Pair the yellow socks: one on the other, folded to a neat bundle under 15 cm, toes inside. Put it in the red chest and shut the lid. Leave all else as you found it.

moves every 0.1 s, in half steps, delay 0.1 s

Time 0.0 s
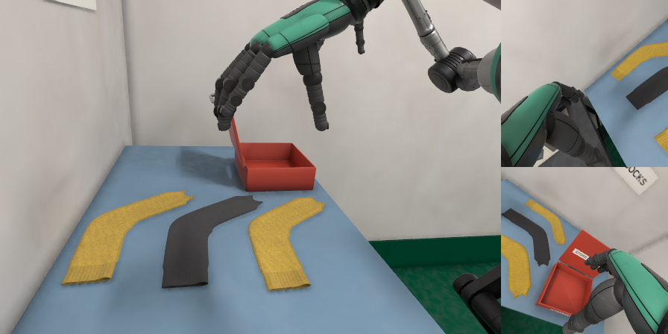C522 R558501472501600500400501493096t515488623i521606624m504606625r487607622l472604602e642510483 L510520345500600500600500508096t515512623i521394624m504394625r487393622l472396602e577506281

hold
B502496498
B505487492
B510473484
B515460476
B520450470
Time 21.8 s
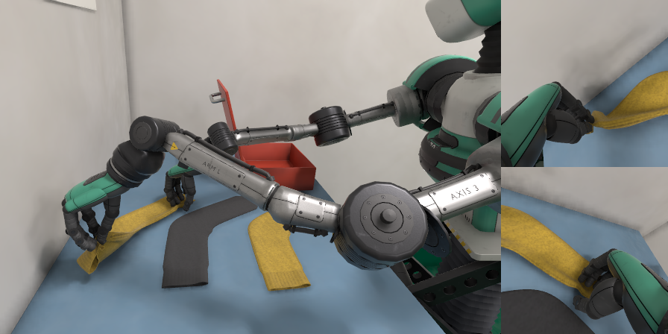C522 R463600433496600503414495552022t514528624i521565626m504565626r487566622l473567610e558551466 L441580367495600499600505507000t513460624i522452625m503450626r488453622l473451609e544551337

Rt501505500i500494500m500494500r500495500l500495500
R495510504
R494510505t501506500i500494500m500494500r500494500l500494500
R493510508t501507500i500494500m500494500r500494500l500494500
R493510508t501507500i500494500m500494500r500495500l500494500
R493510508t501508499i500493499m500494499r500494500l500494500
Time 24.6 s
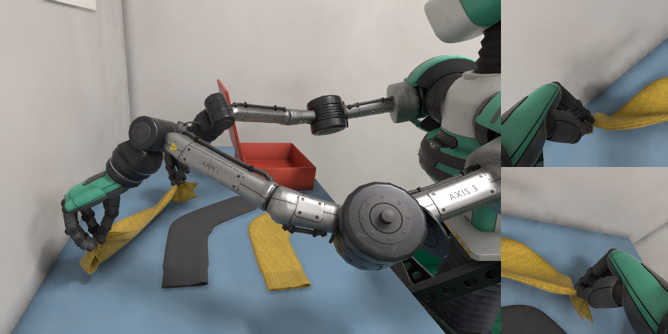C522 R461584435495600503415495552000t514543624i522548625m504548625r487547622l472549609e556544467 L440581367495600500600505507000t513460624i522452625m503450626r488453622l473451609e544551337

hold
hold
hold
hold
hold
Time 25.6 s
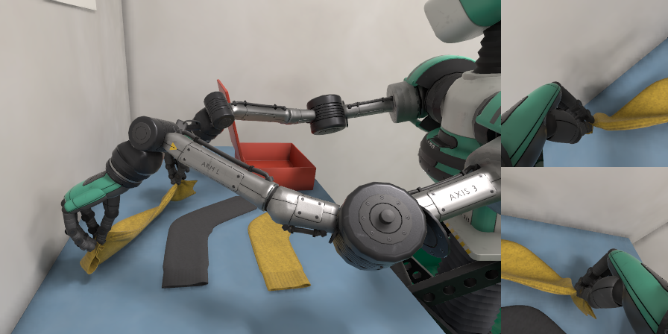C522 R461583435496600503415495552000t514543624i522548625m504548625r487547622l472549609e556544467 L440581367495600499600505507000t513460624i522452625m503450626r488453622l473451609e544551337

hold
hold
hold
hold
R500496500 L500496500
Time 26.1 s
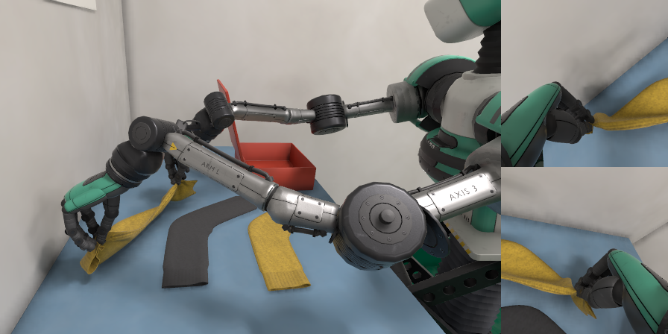C522 R461583435496600503415495552000t514543624i522548625m504548625r487547622l472549609e556544467 L440581367495600499600505507000t513460624i522452625m503450626r488453622l473451609e544551337

R501482502e507498490 L500482500501500502500e503492508
R501462502e515486477 L502462499e509476518
R502444499500500503500e519470469 L503446500e512458526
R504440499e519458466 L506440501e510450530
R503446500e518454467 L503446500e510448527
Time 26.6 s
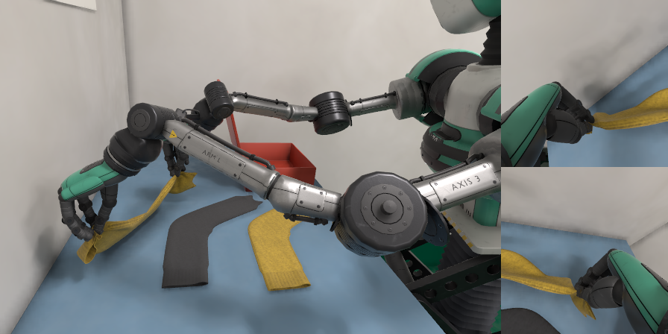C522 R460576435495600503415495552000t514543624i522548625m504548625r487547622l472549609e558541463 L440574367494600500600506507000t513460624i522452625m503450626r488453622l473451609e545546339

R500456500e516450468 L500456500e509448523
R498462501e513450471 L500464500e509448523
R500466500502500499500m501488494e515448469 L500466500e509448523
R500472500e515446469 L501472502e511448524
Re511468474 L501490502499500498500e507468522
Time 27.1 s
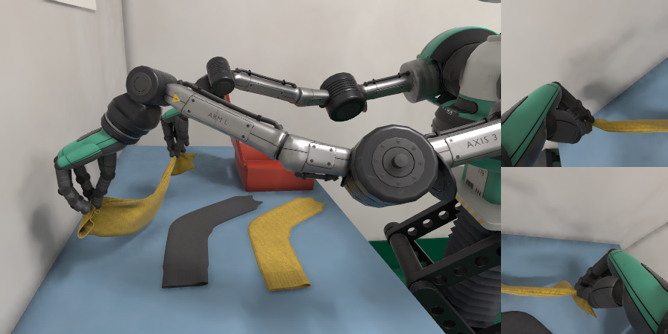C522 R460565435495600503415494552000t514543624i522548625m504549626r487547622l472549609e562528456 L440562367494600500600506507000t513460624i522452625m503450626r488453622l473451609e548533346

R501502502
hold
R496498501500500500500
hold
hold
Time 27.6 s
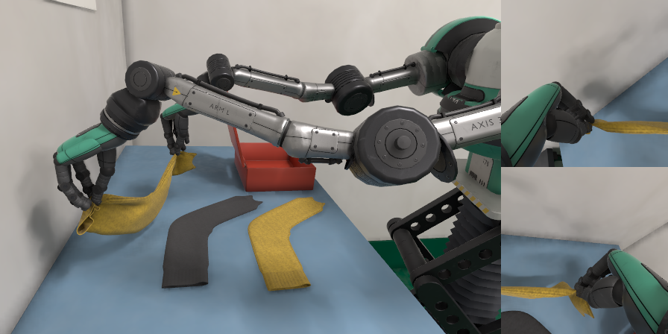C522 R460564435496600503414495552000t514543624i522548625m506549626r487547622l472549609e563524453 L440561367495600500600505507000t513460624i522452625m503450626r488453622l473451609e548529349

hold
hold
hold
hold
hold
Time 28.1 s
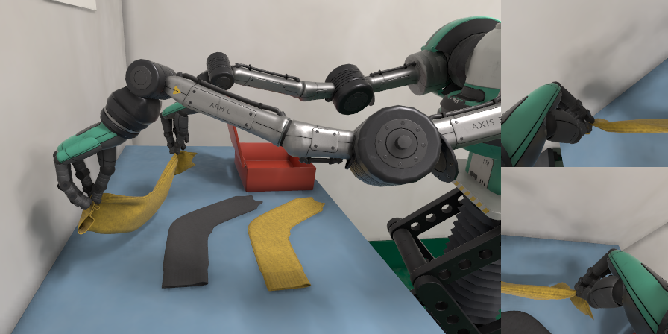C522 R461563435496600503414495551000t514543624i522548625m506549626r487547622l472549609e563524452 L440561367495600500600505507000t513460624i522452625m503450626r488453622l473451609e548529349

hold
hold
hold
hold
hold
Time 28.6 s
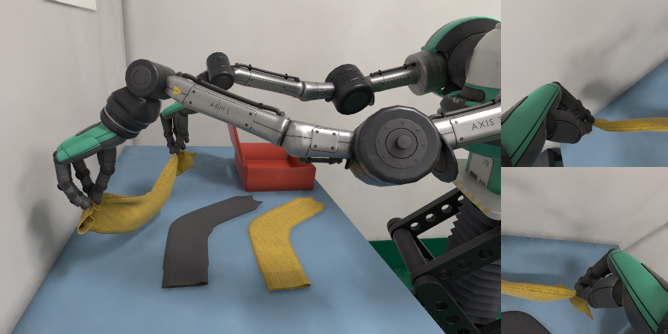C522 R461563435496600503414495551000t514543624i522548625m506549626r487547622l472549609e563524452 L440561367495600500600505507000t513460624i522452625m503450626r488453622l473451609e548529349

hold
hold
hold
hold
hold
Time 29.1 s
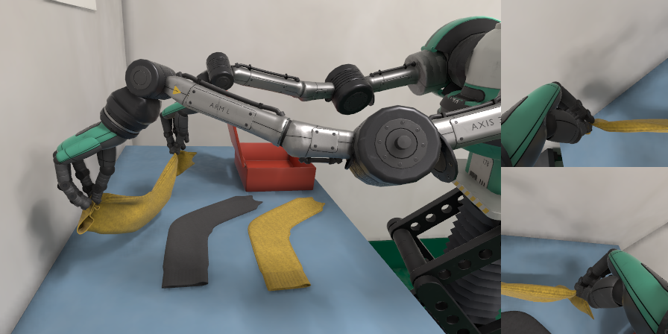C522 R461563435496600503414495551000t514543624i522548625m506549626r487547622l472549609e563524452 L440561367495600500600505507000t513460624i522452625m503450626r488453622l473451609e548529349

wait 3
R531490492e509536528 L532492489
R566480481e517558557 L563486478
R594480483500502500500e521562579 L590486474
R606484489500504500500e524550577 L598486485500502500500
R611496503499506498500e533552568 L605496497
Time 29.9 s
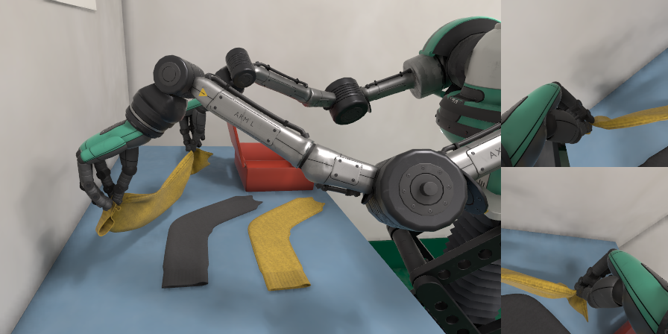C522 R473560432494600503415494552000t514543624i522549625m506550627r487547622l472549609e566533462 L453559364494600500600506507000t513460624i522452625m503450626r488453622l473451609e554539340

R609500514498506497500 L604498510500504500500
R605504524499506496500 L601504520
R599508534500506497500e546554546 L596506529
R594510543500506497500 L590508538500502497500
R587512550 L584510547
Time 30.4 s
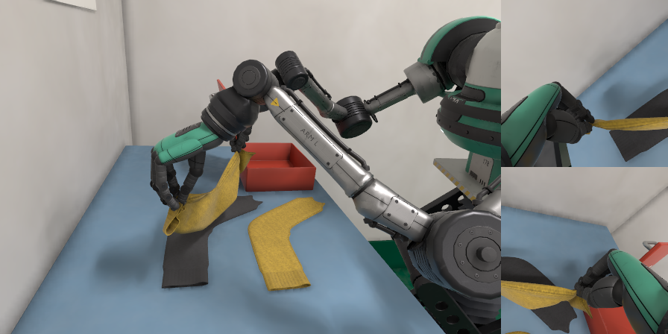C522 R500561437495600503418494556000t514543624i522549625m506550627r487547622l472549609e576546477 L478559368493600500600507505000t513460624i522452625m503450626r488453622l473451609e568553330

R584514553499504498500 L581512549
R584518553499504498500 L580516548
R580526541 L577524537
R572534524502502499500 L570534521500502500500
R562544504 L562544504
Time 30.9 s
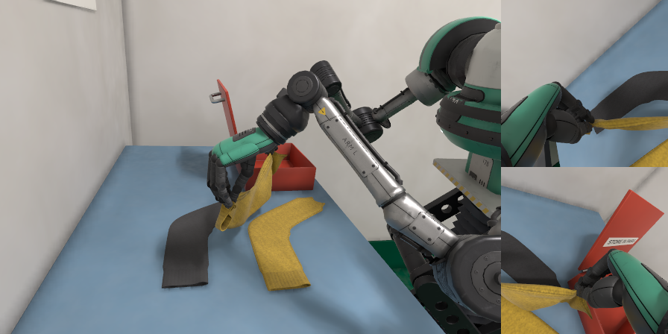C522 R520566449495600502419495559000t514543624i522549625m506550627r487547622l472549609e591556490 L498564379494600500600506504000t513460624i522452625m503450626r488453622l473451609e577561330

R556548491 L556550491
R552550486 L551550485
R551552485e538514512 L550552483
R551552485 L551552485
R551550485 L552552486
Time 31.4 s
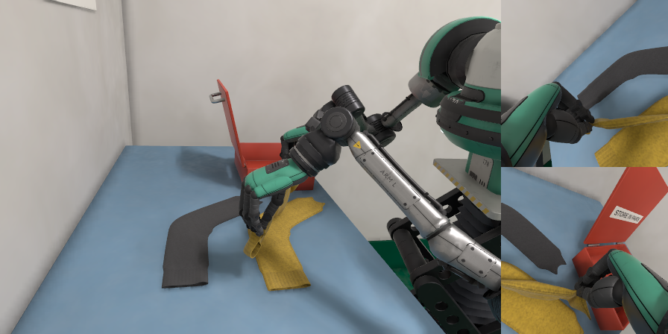C522 R534578446495600503419494559000t514543624i522549625m506550627r487547622l472549609e603561495 L512577377493600500600507503000t513460624i522452625m503450626r488453622l473451609e592565323

R551550485 L549550486499500498500
R549550486500500497500 L549550486
R545546487 L545546487
R539540489 L541540488e544490472
R534536489 L533536488e538488474
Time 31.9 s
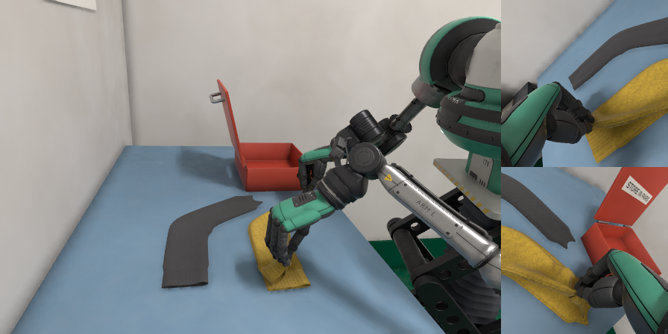C522 R546590443496600503419495559000t514543624i522549625m506550627r487547622l472549609e612564496 L524589374494600500600506503000t513460624i522452625m503450626r488453622l473451609e608566316

R533534491 L533534491e537490480
R525526494 L525526494e529492486
hold
R503502500
R500500500 L499500498
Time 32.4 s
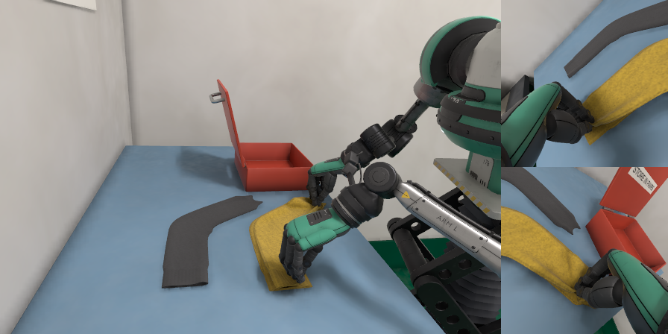C522 R552596441496600503419495559000t514543624i522549625m506550627r487547622l472549609e618565497 L530595372494600500600506503000t513460624i522452625m503450626r488453622l473451609e615563311

hold
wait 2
Rt506535480m499487492r500501500l500501500 Lt507463480i496520490
Rt504522489i498491495m499496495r500507501l498507501 Lt505475488i498511494m501504496r499494500l498495501
Rt501497498i500508500m498514501r499518501l498516501 Lt503498497i499493500m501491499r500487500l498488501
R500498500t501479501i500519501m499517500r499520500l500522500 Lt502512500i499488500m501488500r499483501l499481501
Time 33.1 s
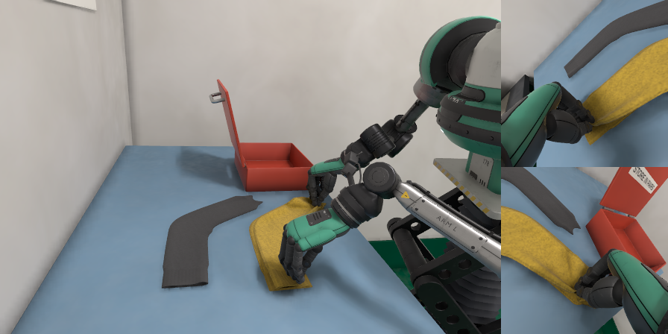C522 R552596441496600503419495559000t514544624i522550625m505551627r487549622l472551609e618565497 L530595372494600500600506503000t513460624i522452625m503449626r487452622l472450609e615563311

Rt501473502i501522500m499514499r501514499 Lt503516501i499481501m500486500r501490500l501487500
Rt500480501i499516500m500511498r501508499 Lt502516502i499484500r500491500l501493499
Rt500493500i499506499m500506499r501506499l501504500 Lt500506501i499492500l501497499
Li500499500m500499500
Li500502500
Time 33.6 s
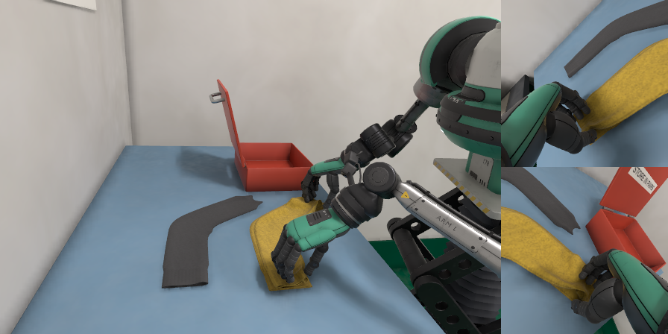C522 R552596441496600503419495559035t515521624i521572625m504571625r487570622l472573609e618565497 L530595372494600500600506503028t515475625i521431625m504433625r487434622l472432609e615563311

hold
L500498500
R500498500 L500496500
R500496500 L500494500
R500492500 L500494500
R500488500498500501500 L499488498
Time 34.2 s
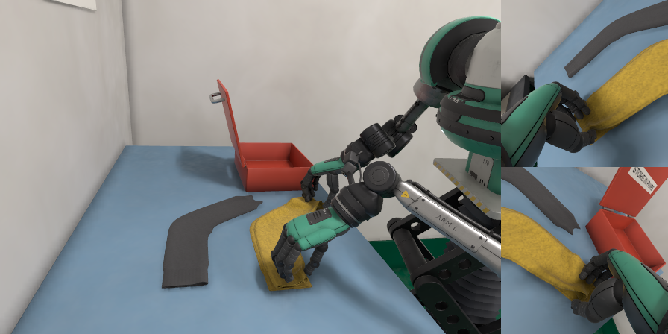C522 R552596441496600503419495559035t515521624i521572625m504572625r488572621l472574610e618565497 L530595372494600500600506503026t515474625i521433625m504433625r487433622l472431609e615563311

R498470501498496501500 L492474489
R496458505500486500500 L487460475501502502500
R495464506502466499500e494474542 L488456459501512504500
R495482506502446499500e505458564 L494460448503524508500
R495492506500436497500e515448574 L503466436507538512500
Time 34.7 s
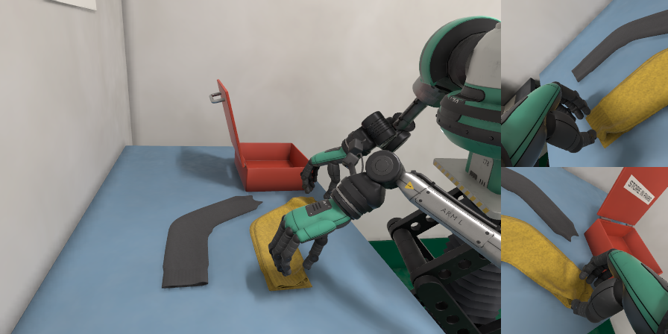C522 R551589442496600502413495550035t515521624i521572625m504572625r488572621l472574610e616563500 L528588368493600500600507500026t515474625i521433625m504433625r487433622l472431609e614560307

R495494506500434497500e518444571 L511470430507548517500
R495494506499436498500e518438569 L514470428507554517500
R493494508499436498500 L512470429507554517500e563388444
R492494509499440498500 L509472434507548517500e552410466
R492496509499444498500 L508476437506544515500e544440485
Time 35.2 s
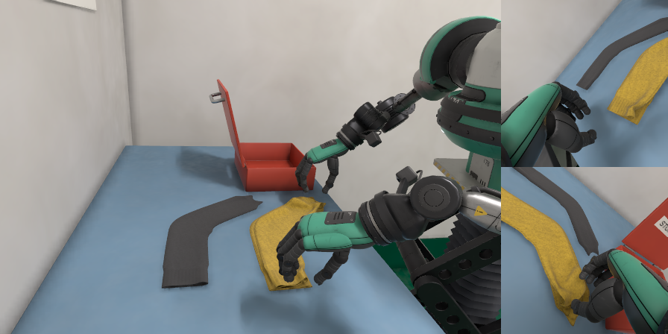C522 R550588443497600501400497496035t515521624i521572625m504572625r488572621l472574610e620549517 L530580352483598511590520460026t515474625i521433625m504433625r487433622l472431609e628534287

R493496508499446498500 L507476438505542514500e537476500
R495496506499446498500 L507476435505542514500e532518516
R493498508499446498500 L507480445507538512500
R492496509499442498500 L505486469506524508500
R492496509499444498500 L503496490502510503500
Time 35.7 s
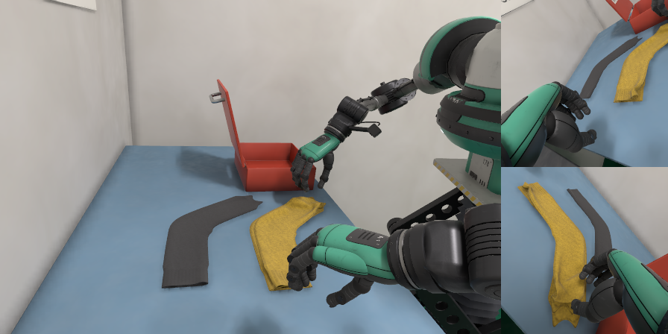C522 R548587445499600500413499451035t515521624i521572625m504572625r488572621l472574610e621537526 L531574337477595523566533433026t515474625i521433625m504433625r487433622l472431609e638530288

R494498505500464500500
L501500502
hold
hold
hold
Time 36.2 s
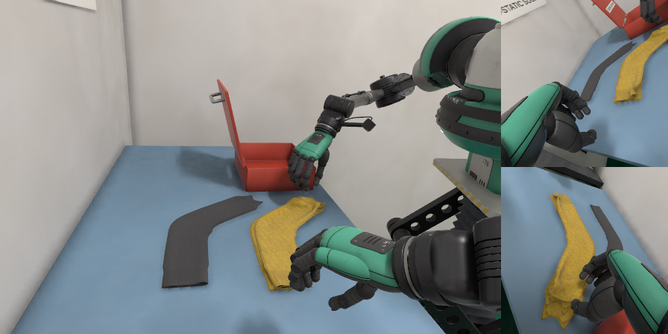C522 R547586446499600500429500430035t515521624i521572625m504572625r488572621l472574610e619533527 L532573336477594525563534430026t515474625i521433625m504433625r487433622l472431609e638531288

hold
hold
R501502502 L498500501
hold
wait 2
R501528504499498498500
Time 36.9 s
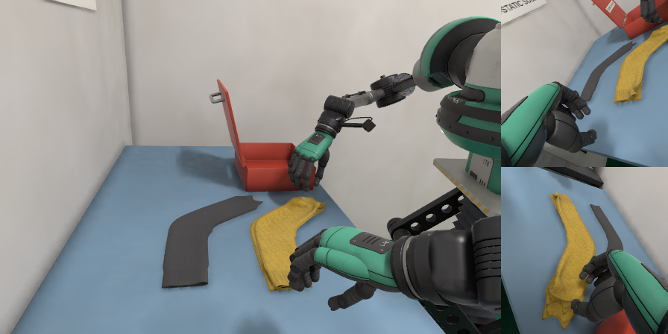C522 R547587446499600500429500430035t515521624i521572625m504572625r488572621l472574610e619533528 L531573336477594525563534430026t515474625i521433625m504433625r487433622l472431609e638531288

R503554508
R503560508
R501546504
R500536503
R500530500
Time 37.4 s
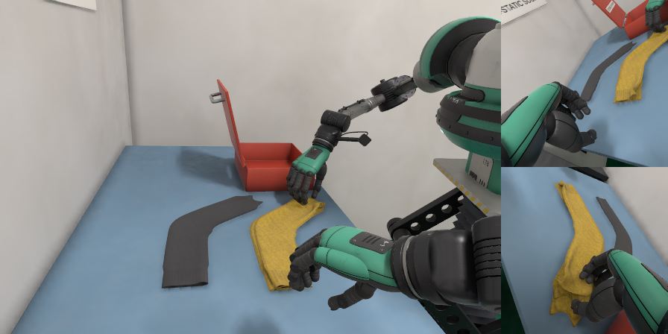C522 R548598448500600499429500429035t515521624i521572625m504572625r488573621l472574610e621535527 L531573336477594525563534430026t515474625i521433625m504433625r487433622l472431609e638531288

R500518500
hold
Ri500502501
Rt500501500
L498500501
R501512502t500505500i500496500m500497501r500496500l500495500
R499512498
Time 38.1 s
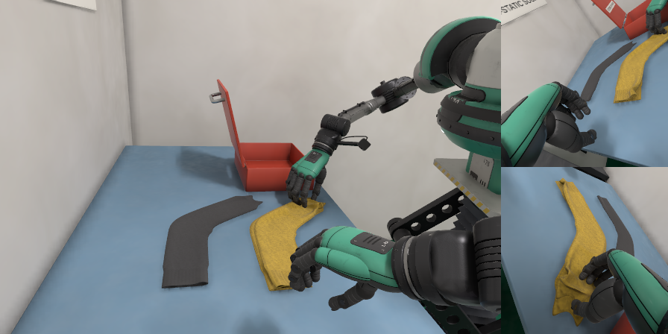C522 R548600448499600499430499429034t515521624i521570625m504571624r488572621l472574610e621537526 L532573336477594525563534430026t515474625i521433625m504433625r487433622l472431609e638531288

R498512497t500505500i500496500m500496501r500496500
R496512498t500505500i500496500m500496500r500496500l500495500
R496512498i500497501m500496501r500496500l500494500
R498512497t501505500i500497501m500497501r500496500l500494500
R499512498t501505500i500496500m500497501r500496500l500494500
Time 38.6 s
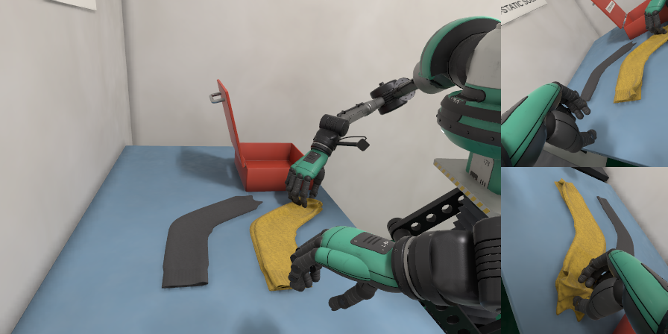C522 R546600446499600499430499429021t514527624i521563625m504564625r488565621l472565610e620538525 L532573336477594525563534430026t515474625i521433625m504433625r487433622l472431609e638531288

R499512498t501505500i500495500m500496501r500496500l500494500
R496512498t500505500i500496500m500496501r500496500l501494500
R498512497t500505500i500496501m500496501r500496500l501494500
R499512498t500505500i500496501m500496501r500496500l500494500
R499512498t500506499i500496500m500496500r500496500l500494499
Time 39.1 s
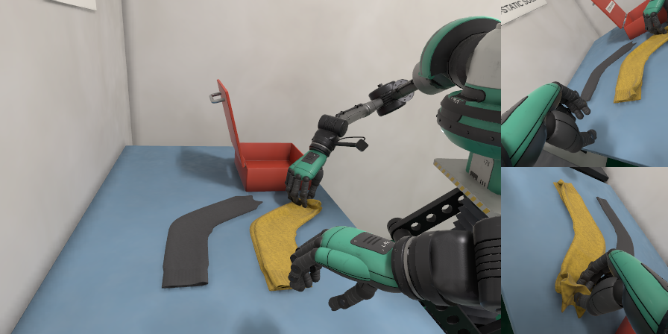C522 R545599445499600499430499429008t515533625i521556625m504557625r488559621l473556610e619539524 L532573336477594525563534430026t515474625i521433625m504433625r487433622l472431609e638531288

R497514500t500507499i500494499m500496500r500496500l500494499
Ri500494499m500496500r500496500
R500504500t500502499m500496500r500496500
R498488497i500500499m500496500r500496500
R490470490t501518495i499493497m500497499r500493500
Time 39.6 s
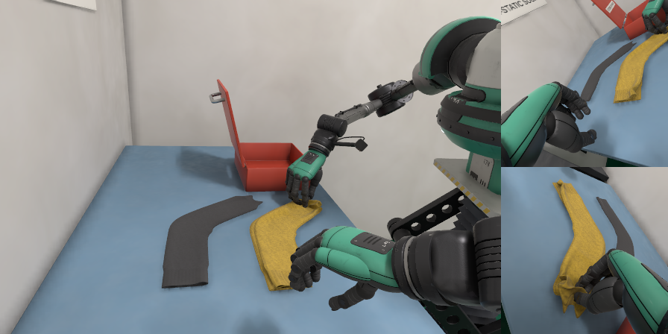C522 R545599444500600499429499429003t515533625i521550626m504552625r488553621l472549609e618540524 L532573336477594525563534430026t515474625i521433625m504433625r487433622l472431609e638531288

R480454480t503532488i499486494m500495497
R475448469t505541479i498479490m501492494
R471448464500498500500
R469450461m501490495
R466452461t505535481i496477489
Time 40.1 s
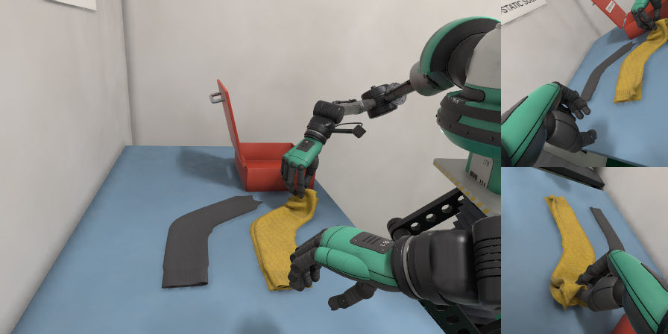C522 R539588438500600499430500429000t515541624i523552626m504552625r488547621l472549609e611541521 L531573336477594525563534430026t515474625i521433625m504433625r487433622l472431609e638531288

R465464459
R462482456
R462504456
R465520459
R468534464
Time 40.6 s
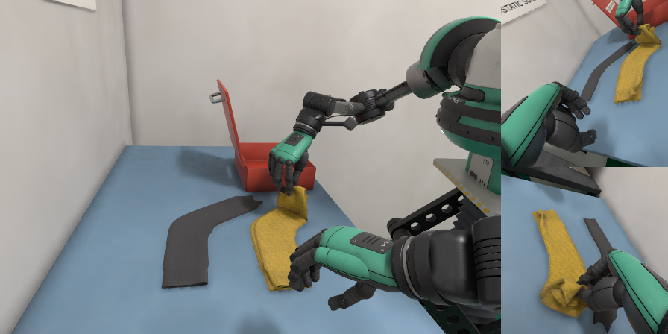C522 R530583427501600500430500429000t514541624i521552626m503552625r488547621l472549609e599545512 L531573336477594525563534430026t515474625i521433625m504433625r487433622l472431609e638531288

R470538463
R470538463
R471538464
R475530473
R487516485
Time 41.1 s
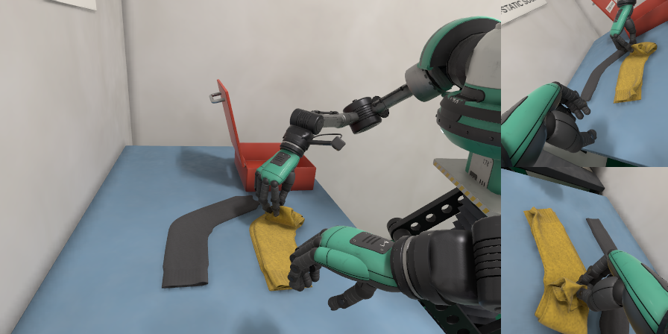C522 R522593418501600500430500429000t514541624i521552626m503552625r488547621l472549609e592550501 L531573336477594525563534430026t515474625i521433625m504433625r487433622l472431609e638531288

hold
R501500502
hold
hold
hold
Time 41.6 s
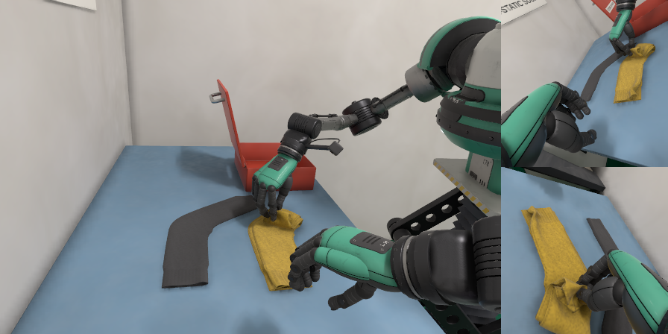C522 R521594417500600500430500429000t514541624i521552626m503552625r488547621l472549609e592551499 L531573336477594525563534430026t515474625i521433625m504433625r487433622l472431609e638531288

R500498500t506534481r500501500
R500496500t504523489i498486494m501497497r499507501l498506501
R500492500t502500498i500505499m501510500r499513501l498515502
R500486500t501483501i500516500m501515500r499523501l500521501e494490505
R500470497t502479501i501519499m500514500r500518500
R501456492500498500500t501480501i500516499m500513500r501511499l501508499
R504460472500482500500t500492500i500506499m500507500r501505499l501506499
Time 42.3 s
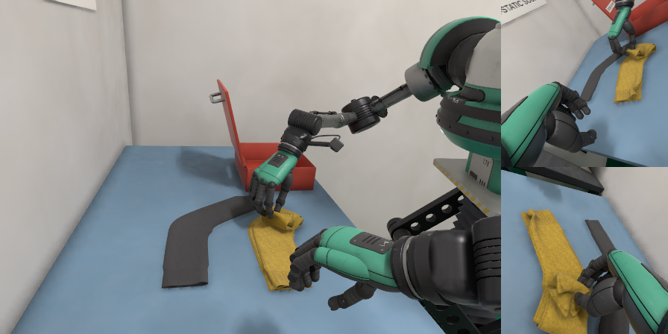C522 R521591417500600500430500429022t515529624i521566626m504566625r487568622l471568610e590549500 L531573336477594525563534430026t515474625i521433625m504433625r487433622l472431609e638531288

R507476452500462500500t500499500i500501500m500503500
R509492434500450500500
R510500426500446500500
R510502423500444500500
R510500426500444500500
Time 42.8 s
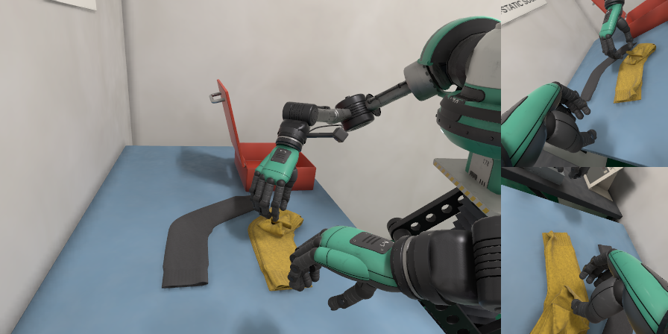C522 R523586404500600500455500411036t515522624i521572625m504572625r488573621l472574609e583546493 L531573336477594525563534430026t515474625i521433625m504433625r487433622l472431609e638531288

R511502424500444500500
R511502424500444500500
R511502424500446503500
R509500431500450503500
R507500455498466501500
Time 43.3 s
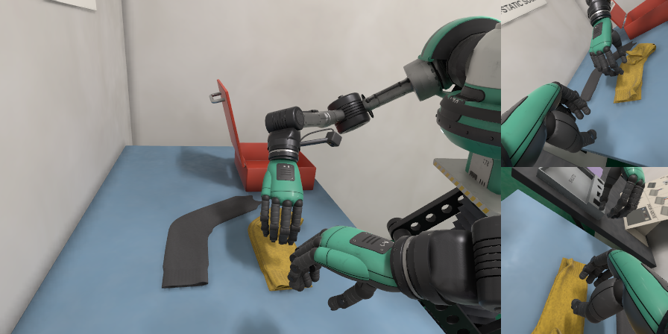C522 R526586385500600500503500400035t515522624i521572625m504572625r488573621l472574609e573543474 L531573336477594525563534430026t515474625i521433625m504433625r487433622l472431609e638531288

hold
R500500500
hold
hold
hold
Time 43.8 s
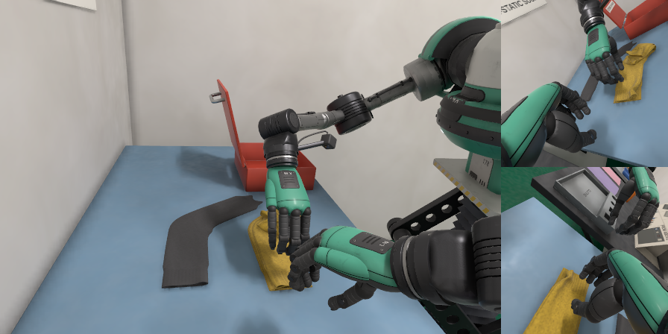C522 R526586380500600500518500402035t515522624i521572625m504572625r488573621l472574609e571542467 L531573336477594525563534430026t515474625i521433625m504433625r487433622l472431609e638531288

hold
R499498498
hold
R498498501
hold
hold
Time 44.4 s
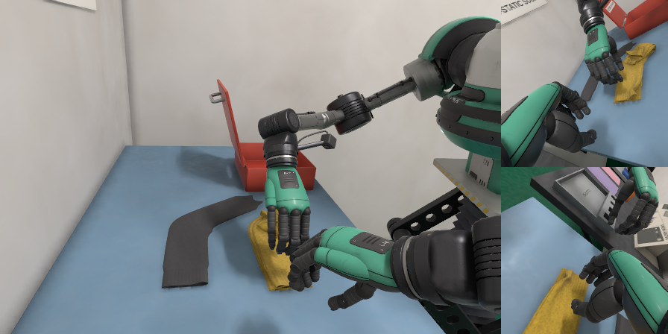C522 R526586379500600500518500402035t515522624i521572625m504572625r488573621l472574609e571542467 L531573336477594525563534430026t515474625i521433625m504433625r487433622l472431609e638531288

hold
R497528500
R494556499502500499500
R494564499
R497548500
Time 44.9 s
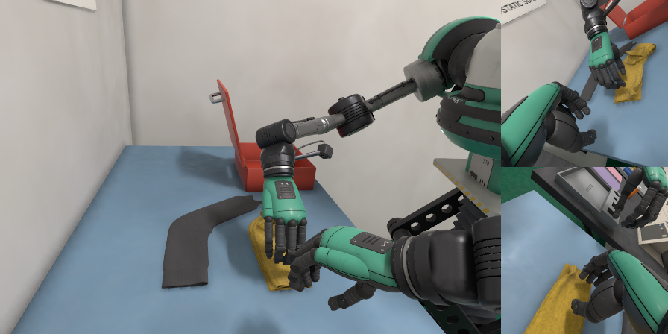C522 R525593379501600500518500402035t515522624i521572625m504572625r488573621l472574609e572543466 L531573336477594525563534430026t515474625i521433625m504433625r487433622l472431609e638531288

R498538501
R500532500
R500520500
R501514502501500502500m500500501
hold
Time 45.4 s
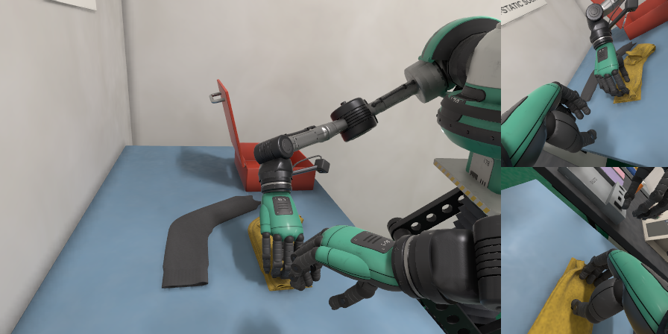C522 R525600379500600500518500402035t515521624i521572625m504572625r488573621l472574609e573545463 L532573336477594525563534430026t515474625i521433625m504433625r487433622l472431609e638531288

Rt499501500
Rm500501501
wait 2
R499514506t500505500i500496500m500496500r500495500l500495500
R499514508
R497514510i500496500m500495500r500495500l500495500
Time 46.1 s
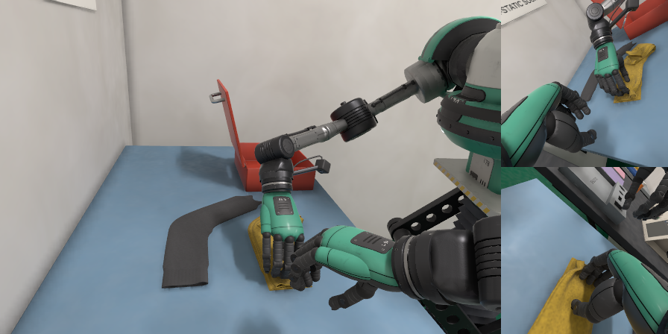C522 R525600379499600500518500402032t515522624i521570625m504569625r488570621l472572609e573545464 L532573336477594525563534430026t515474625i521433625m504433625r487433622l472431609e638531288

R500514510t499504500i500496500m500496500r500495500l500495500
R498512511t499504500i500496500m500496500r500495500l500495500
R498512511i500496500m500496500r500495500l500495500
R498512511t500504500i500496500m500496500r500495500l500495500
R498512511t500503500i500496500m500496500r500495500l500495500
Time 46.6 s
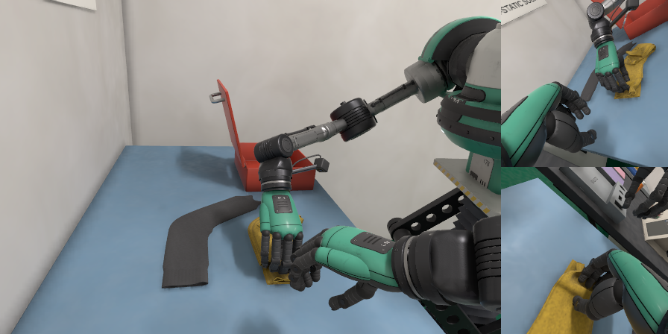C522 R525600381500600500518500402021t515528624i521564625m504563625r488562621l472564609e573546465 L532573336477594525563534430026t515474625i521433625m504433625r487433622l472431609e638531288

R498512511t500503500i500496500m500496500r500495500l500494500
R498512511t500503500i500496500m500496500r500495500l500494500
R498512511t499503501i500496501m500496501r500495500l500494500
R498512511i500496500m500496501r500495500l501494500
R498512511t499503501i500494500m500496501r500495500l501494500
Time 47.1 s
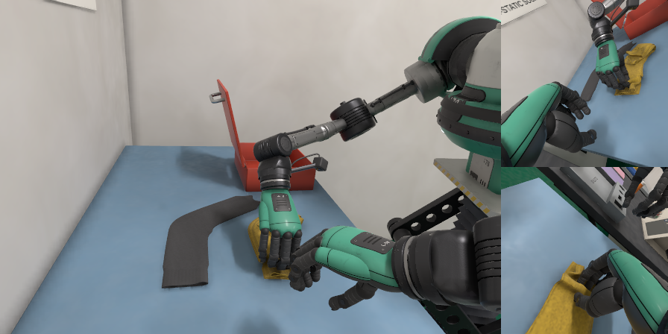C522 R524599382500600500518500402010t515533624i521559626m504557625r487555622l472555609e574546466 L532573336477594525563534430026t515474625i521433625m504433625r487433622l472431609e638531288

R498510511t500505500i500493500m500495500r500495500l501495500
R502498513t500506500i500493500m500494500r500495500
R505480521502502499500t500507499i500491498m500494499r500496500e497492527
R505464534502510499500t501509499i500491497m500493499
R504452542500520500500t502513496i499491497m500496498
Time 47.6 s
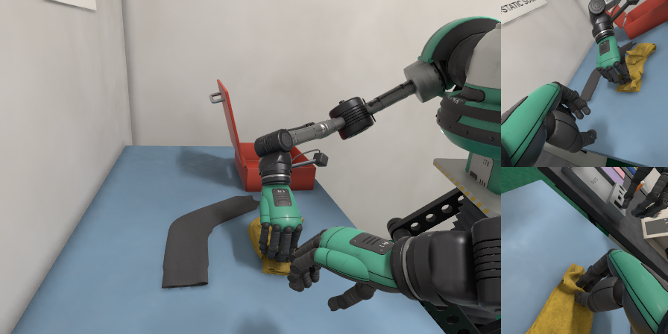C522 R525597386500600500517500401003t514535626i521553626m504552626r487548622l473549609e574545469 L531573336477594525563534430026t515474625i521433625m504433625r487433622l472431609e638531288

R504450549500528500500t503528489i498485494m501492496
R503450555500532500500t505540480i497477489m502489493
R502452556499532498500t506542478i498475488m502487493
R501454559499532498500
R502464560502532499500
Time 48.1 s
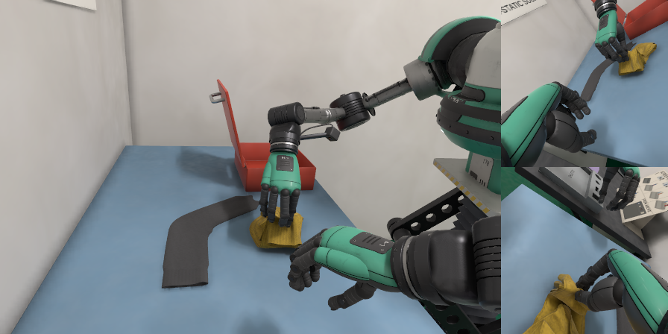C522 R525585398500600500492500400000t514536625i521551626m509552627r487547622l473549609e577544485 L531573336477594525563534430026t515474625i521433625m504433625r487433622l472431609e638531288

R505474564502532499500
R506494562500526500500
R508508561500522500500
R509522560502518499500
R509524560502518499500
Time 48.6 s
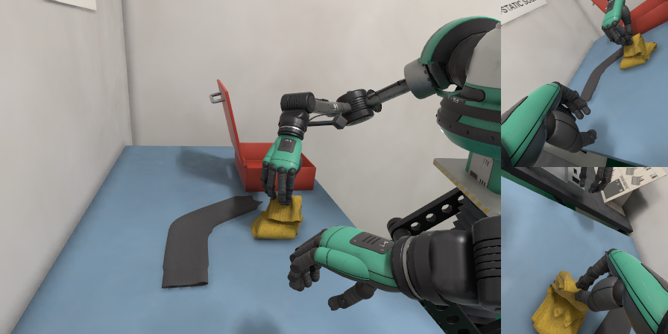C522 R527582414500600500468500405000t514536625i521551626m509552627r487547622l473549609e585544500 L531573336477594525563534430026t515474625i521433625m504433625r487433622l472431609e638531288

R510526557500518500500
R511526559500518500500
R510526557500518500500
R509524556500516500500
R506518535500510500500
